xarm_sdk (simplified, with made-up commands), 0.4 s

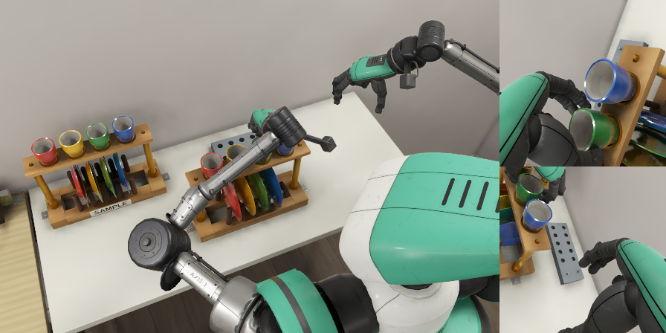R 460 -163 1166, -1 -2 -100, 71 70 -2, 80, tips 15 -1 124, 24 94 125, 6 94 125, -10 40 66, -21 39 60. L 482 66 1091, 17 28 -95, -86 51 0, 47, tips 15 -15 124, 24 -77 126, 6 -76 126, -10 -42 56, -22 -42 51. Base. Camera -152 387 1946, 55 -25 -80, -40 -92 2
right.set_servo_cartesian([459.5, -163.0, 1165.9, -179.0, 0.5, 134.6])
right.set_gripper_position(707)
right.move_thumb(14.9, -0.8, 124.4)
right.move_index(23.6, 94.1, 125.2)
right.move_middle(6.0, 94.1, 125.3)
right.move_ring(-9.9, 40.1, 65.9)
right.move_little(-21.5, 38.8, 59.9)
left.set_servo_cartesian([481.7, 66.1, 1090.7, -179.9, 18.9, -120.4])
left.set_gripper_position(414)
left.move_thumb(15.2, -14.7, 124.4)
left.move_index(24.2, -76.7, 125.8)
left.move_middle(6.4, -76.3, 125.6)
left.move_ring(-9.8, -42.4, 56.1)
left.move_little(-21.9, -41.8, 50.9)
base.move(0.0, 0.0, 0.0)

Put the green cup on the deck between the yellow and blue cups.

right.set_servo_cartesian([459.4, -163.0, 1166.0, -179.0, 0.5, 134.6])
right.set_gripper_position(709)
right.move_thumb(15.3, -0.8, 124.3)
right.move_index(23.6, 94.3, 125.1)
right.move_ring(-10.0, 40.5, 65.8)
right.move_little(-21.0, 39.3, 59.6)
left.set_servo_cartesian([481.2, 65.8, 1108.8, -179.8, 18.9, -120.3])
left.set_gripper_position(630)
left.move_thumb(15.2, -1.4, 124.4)
left.move_index(24.2, -91.5, 125.8)
left.move_middle(6.4, -91.2, 125.6)
left.move_ring(-9.8, -41.4, 60.1)
left.move_little(-20.9, -38.8, 54.0)
base.move(0.0, 0.1, 0.0)
